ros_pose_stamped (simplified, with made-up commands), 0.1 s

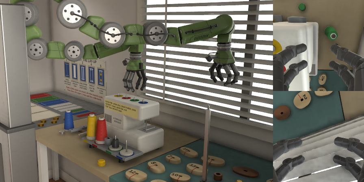R 643 -528 332, 11 0 -99, 33 94 4, 54, tips 18 -35 135, 18 35 134, -18 35 134, -18 -35 135. L 501 -106 261, -1 0 -100, 100 -1 -1, 44, tips 18 30 147, 18 -30 147, -18 -30 147, -18 30 146. Base. Camera -597 -1277 606, 67 71 -22, 73 -69 1
right_pose: {position: {x: 0.6432, y: -0.5285, z: 0.3318}, orientation: {x: 0.170, y: 0.984, z: 0.012, w: 0.055}}
right_gripper: {position: 0.0537}
right_thumb: {thumb_x: 0.0185, thumb_y: -0.0351, thumb_z: 0.1346}
right_index: {index_x: 0.0184, index_y: 0.0346, index_z: 0.1342}
right_middle: {middle_x: -0.0184, middle_y: 0.0347, middle_z: 0.1341}
right_ring: {ring_x: -0.0184, ring_y: -0.0346, ring_z: 0.1348}
left_pose: {position: {x: 0.5012, y: -0.1060, z: 0.2612}, orientation: {x: -0.711, y: -0.703, z: 0.003, w: 0.004}}
left_gripper: {position: 0.0436}
left_thumb: {thumb_x: 0.0184, thumb_y: 0.0296, thumb_z: 0.1468}
left_index: {index_x: 0.0184, index_y: -0.0300, index_z: 0.1466}
left_middle: {middle_x: -0.0184, middle_y: -0.0298, middle_z: 0.1467}
left_ring: {ring_x: -0.0184, ring_y: 0.0299, ring_z: 0.1464}
base: {forward: 0.0000, left: 0.0000, turn_left: 0.000}

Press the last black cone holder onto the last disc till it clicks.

right_pose: {position: {x: 0.6434, y: -0.5283, z: 0.3316}, orientation: {x: 0.172, y: 0.984, z: 0.011, w: 0.052}}
right_gripper: {position: 0.0536}
right_thumb: {thumb_x: 0.0185, thumb_y: -0.0350, thumb_z: 0.1346}
right_index: {index_x: 0.0184, index_y: 0.0351, index_z: 0.1349}
right_middle: {middle_x: -0.0184, middle_y: 0.0355, middle_z: 0.1346}
right_ring: {ring_x: -0.0184, ring_y: -0.0344, ring_z: 0.1348}
left_pose: {position: {x: 0.5358, y: -0.1034, z: 0.2233}, orientation: {x: -0.710, y: -0.704, z: 0.000, w: -0.003}}
left_gripper: {position: 0.0434}
left_thumb: {thumb_x: 0.0193, thumb_y: 0.0297, thumb_z: 0.1465}
left_index: {index_x: 0.0184, index_y: -0.0297, index_z: 0.1465}
left_middle: {middle_x: -0.0184, middle_y: -0.0303, middle_z: 0.1471}
left_ring: {ring_x: -0.0184, ring_y: 0.0297, ring_z: 0.1464}
base: {forward: -0.0001, left: -0.0001, turn_left: 0.001}
